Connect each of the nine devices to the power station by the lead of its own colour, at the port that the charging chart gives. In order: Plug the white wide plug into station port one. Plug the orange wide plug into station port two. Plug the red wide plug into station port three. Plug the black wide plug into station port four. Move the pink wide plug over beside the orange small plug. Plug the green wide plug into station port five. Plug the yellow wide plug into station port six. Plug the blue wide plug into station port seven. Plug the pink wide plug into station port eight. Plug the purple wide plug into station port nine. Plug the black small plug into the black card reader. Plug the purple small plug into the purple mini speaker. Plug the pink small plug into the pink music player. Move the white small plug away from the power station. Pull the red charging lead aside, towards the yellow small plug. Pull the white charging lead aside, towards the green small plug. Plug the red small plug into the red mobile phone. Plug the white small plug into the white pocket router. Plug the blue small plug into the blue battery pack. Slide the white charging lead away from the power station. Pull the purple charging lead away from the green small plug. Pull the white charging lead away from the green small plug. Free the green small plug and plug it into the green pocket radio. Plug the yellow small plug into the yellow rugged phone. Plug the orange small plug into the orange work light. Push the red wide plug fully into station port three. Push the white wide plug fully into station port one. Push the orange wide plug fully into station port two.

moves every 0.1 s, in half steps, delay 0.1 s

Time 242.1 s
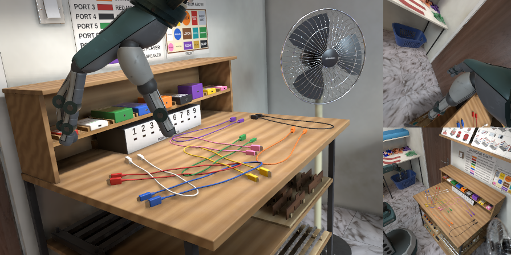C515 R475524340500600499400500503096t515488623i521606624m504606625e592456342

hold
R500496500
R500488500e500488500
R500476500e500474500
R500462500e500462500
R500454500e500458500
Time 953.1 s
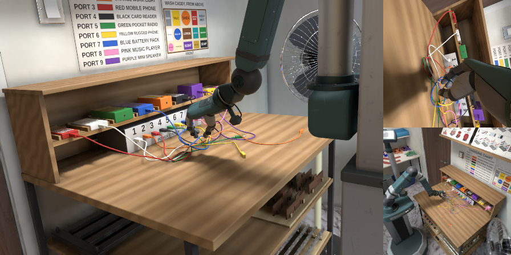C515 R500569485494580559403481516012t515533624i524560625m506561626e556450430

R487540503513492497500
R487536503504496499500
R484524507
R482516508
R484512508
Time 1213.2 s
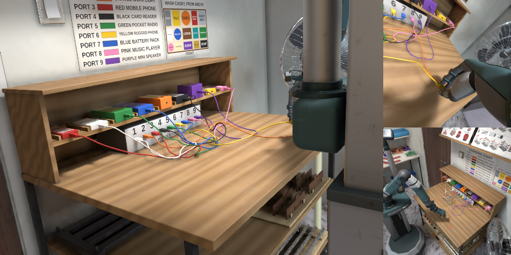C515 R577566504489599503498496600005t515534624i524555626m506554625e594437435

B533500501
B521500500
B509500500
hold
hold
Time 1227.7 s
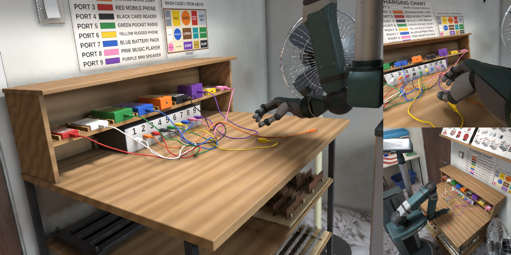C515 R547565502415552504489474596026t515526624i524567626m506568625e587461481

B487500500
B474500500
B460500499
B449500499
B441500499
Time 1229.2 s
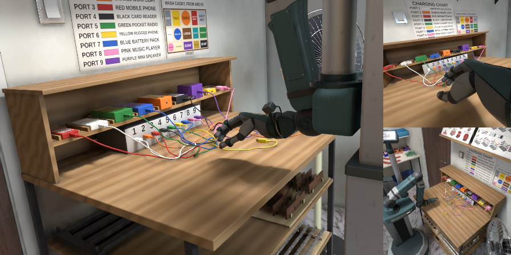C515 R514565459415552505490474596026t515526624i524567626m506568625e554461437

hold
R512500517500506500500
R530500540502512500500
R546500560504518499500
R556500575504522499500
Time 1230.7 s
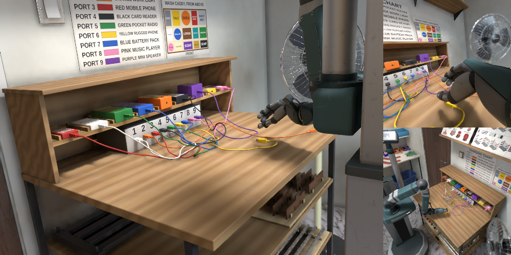C515 R550566502427552543529466590026t515526624i524567626m506568625e580462459

hold
R502500500
hold
hold
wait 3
R500512500
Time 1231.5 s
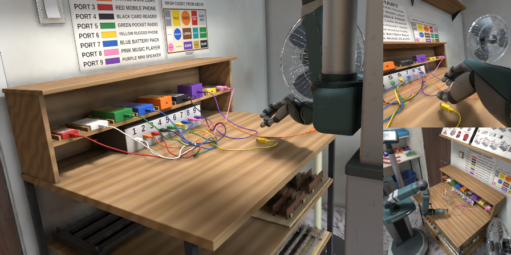C515 R551566502427552544530467590026t515526624i524567626m506568625e581462459

R500524500
R500540500
R500552500
R500552500
R502544500
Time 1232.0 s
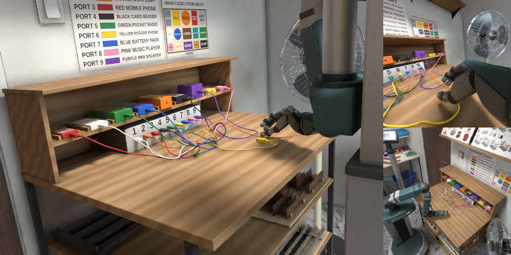C515 R551576503427552544530467590026t515526624i524567626m506568625e579473463

R502528499
R502516499t500505500i500493499m500496500
R500508500
R500506500i500494500m500496501
R500504500t498503500m500496500
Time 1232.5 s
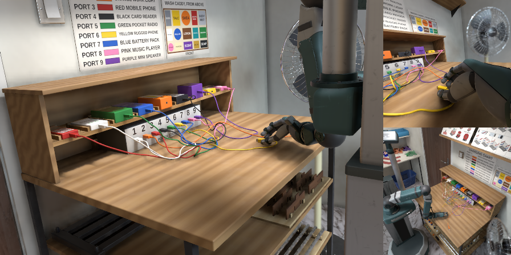C515 R551580502427552544530467590016t517531624i524561625m506564625e579477464

R500504500i500499500m500499500
Rt498507498i499496498m500497498
Rt499512496i499493498m500494498
Rt499516494i499492497m499492497
hold
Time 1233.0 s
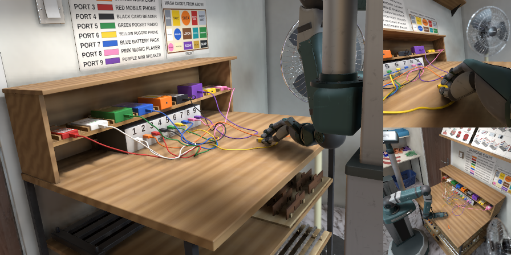C515 R551581502427552544530467590003t517540622i523556624m507560624e578478464

R500496500t500507498i499496499
R502472500t500507497i499496499m500493497
R502448500t499505499i499498500m500494498
R500458498t499504499i500499500m500495498
hold
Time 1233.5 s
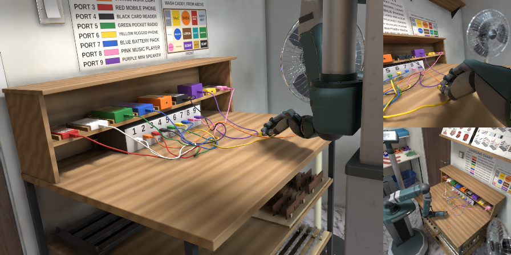C515 R551574502427552544530467589000t517541622i523554624m506559624e579470462

Rt499505498i500498499m500495498
R500500502t499506498
R500494500
R494476501500498500500i500499500
R485458501
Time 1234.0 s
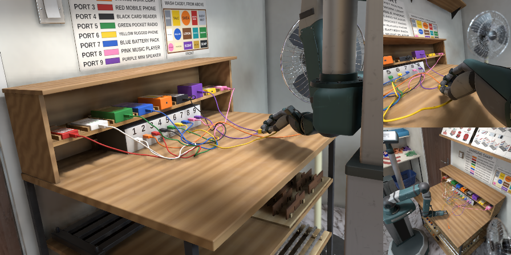C515 R551572503427552543529467590000t517541622i523553623m506559624e580468461

R481448502500496500500
R481448502500496500500
R487466501
hold
hold
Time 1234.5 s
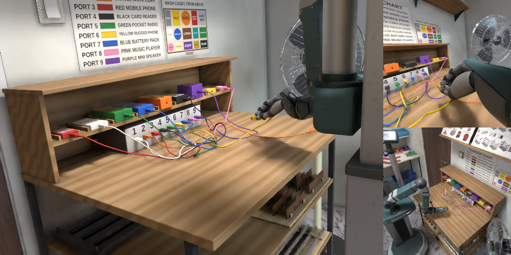C515 R547562503426552542527467590000t517541622i523553624m506559624e580458456

hold
B504500500
B515500500
B530500500
B544500500
B554500500
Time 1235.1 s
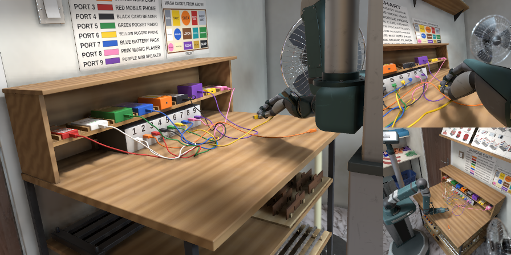C515 R552562509426552542527467590000t517541622i523553624m506559624e587458465

B558500500
B557500500
B550500500
B538500500
B522500500
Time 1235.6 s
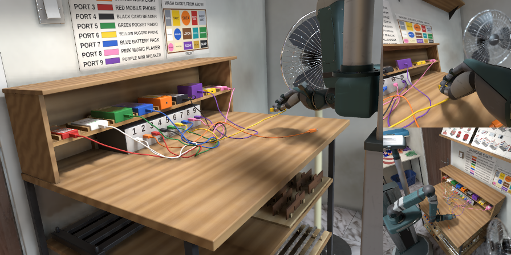C515 R569562532426552542527467590000t517541622i523553624m506559624e603458486

hold
hold
hold
hold
hold
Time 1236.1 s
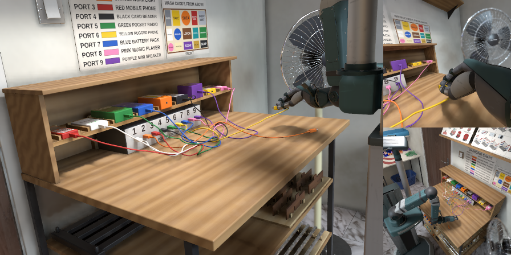C515 R571562534426552542527467590000t517541622i523553624m506558624e604458488

R468498468500490500500
R437498436500480500500
R422498420500476500500
R422498420500476500500t498508497i500498499m500493497
R422496420500474500500t498510496i499497499
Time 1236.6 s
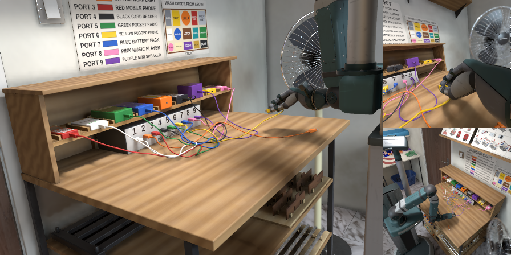C515 R561562524422553534518467593000t517541622i523553624m506558624e597458484

R420496420500474500500t498511496i499496499m500492497
R420498420500474500500i499497499
R420498420500474502500t499511496
R420498420500474502500m499491496
R425496425500476500500
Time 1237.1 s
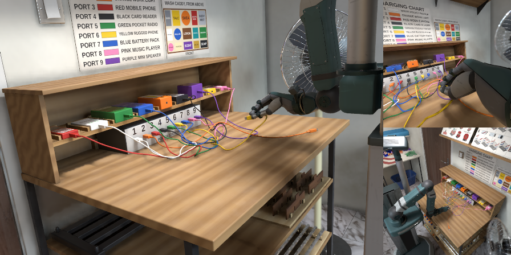C515 R539561501416552514494467594000t517541622i523552624m506558624e581458471

R452498450500484500500
R480498479
Rt498508497m500493497
Rt498506498i500498500m501494498
hold
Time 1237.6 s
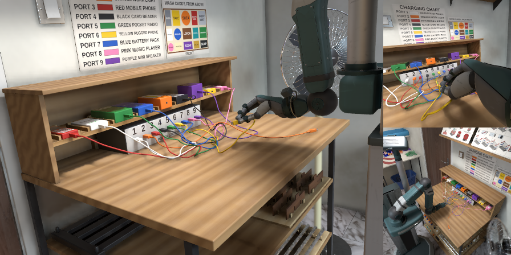C515 R531561492415552506486467593000t516541623i523552624m505558624e578457466

hold
Rt498508497m500493497
B506500500
B518500500
B532500500
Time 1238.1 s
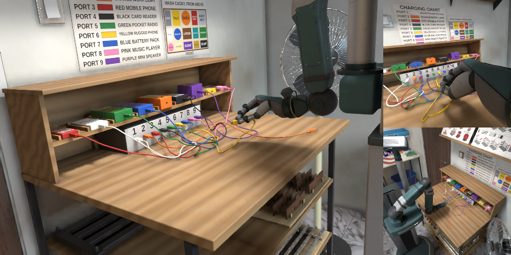C515 R531561493415552506486466593000t516540623i523551624m507558625e580457469

B545500500
B554500500
B561500500
B564500500
B565500500
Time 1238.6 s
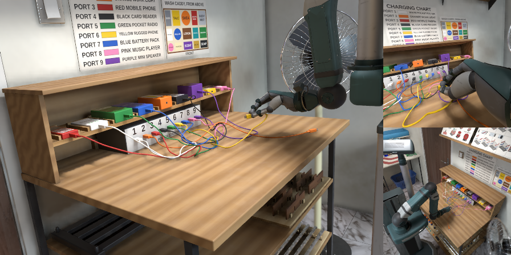C515 R548561514415552506486467593000t516540623i523551624m507558625e597457491

B561500500
B554500500
B543500499
B531500499
B517500500
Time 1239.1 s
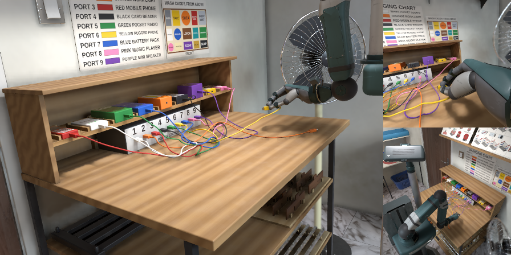C515 R565561536415552506486467593000t516540623i523551624m507558625e613457511

hold
hold
Rt499508497m499492496
hold
hold
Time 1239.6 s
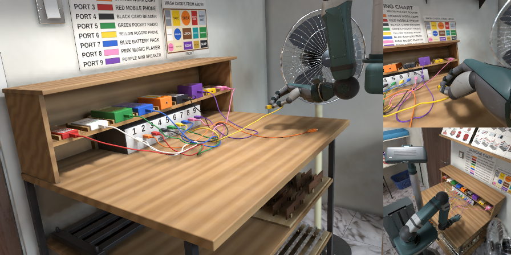C515 R567561538415552506486467593000t516540623i523551624m507558625e614457512

hold
R497494505489502504500
R491490512477506509500
R485484519464510514500
R480480522455514516500
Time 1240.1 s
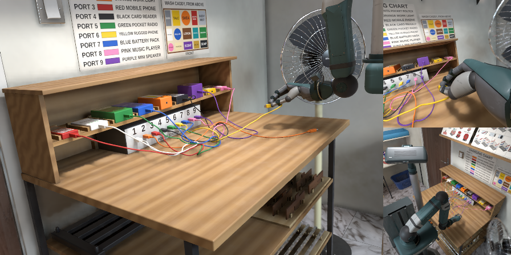C515 R565560540413549503490476597000t516540623i523551624m507558624e615454512

R480478526450516519500t499509497
R480478526448518519500t500511496i500498499m499491496
R480476526448520519500t500513495i499497499
R480476524451520517500t500514495m499490496
R480478526451522515500
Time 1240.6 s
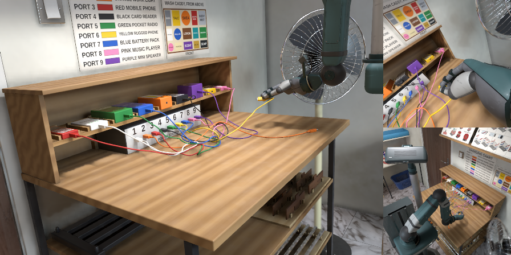C515 R559553546406533499506521598000t517541623i523551624m506558624e620445508

R477478529453522516500i499496498
R476480533458524515500
R474484539462522514500m500489495
R471486545464522512500
R471486547467522511500
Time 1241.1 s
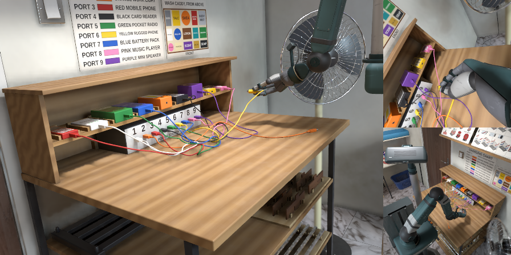C515 R552548555402520508518558579000t517541623i522551624m506558625e623441506

R471486547467522509500
R471486547469522509500
R470488548469524509500
R471488547469524509500
R475490537475520509500
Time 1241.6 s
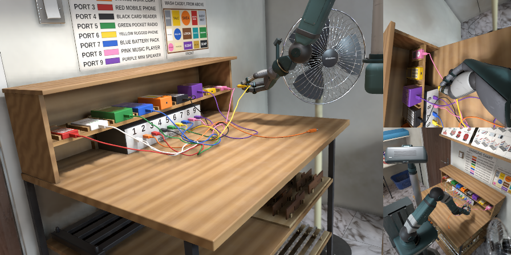C515 R544545566403516521525578557000t517541623i522550623m507558625e623441506

R484492525482514506500
R492494515t499511496i500498500m499490496
Rt498509497i500499500m499492496
R500498500500500500500m499491496
hold
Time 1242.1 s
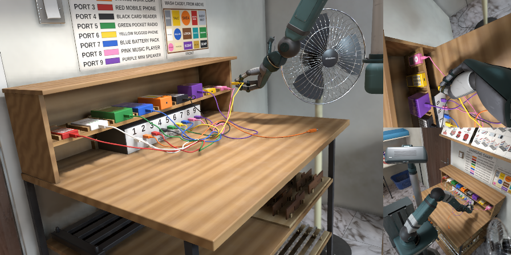C515 R541543572406515529527586543000t517540624i523550624m507558625e623442507

hold
hold
hold
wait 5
Rt499510496i500501500
hold
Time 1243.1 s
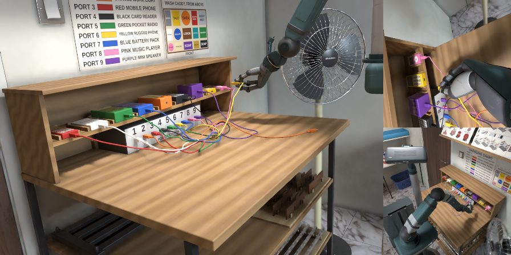C515 R541543572406515529527586543000t517540624i523550624m507558625e623442507

hold
hold
hold
hold
hold
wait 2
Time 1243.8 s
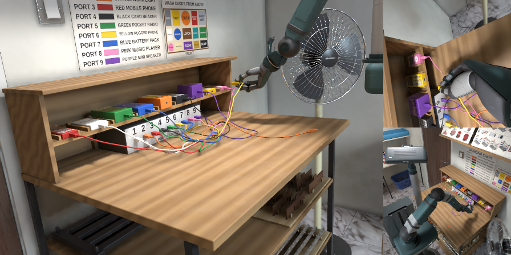C515 R541543572406515529527586543000t517540623i523551624m507558625e623442507

hold
hold
hold
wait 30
Ri500501501m499491495
hold
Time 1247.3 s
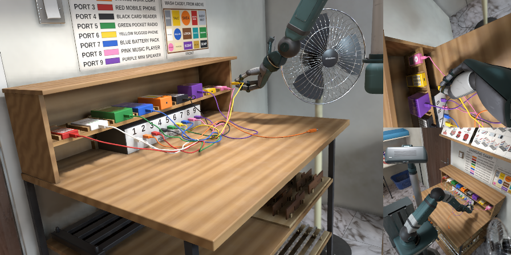C515 R541543572406515529527586543000t517541623i523552624m507558625e623442507

hold
hold
Ri500499500
hold
hold
hold
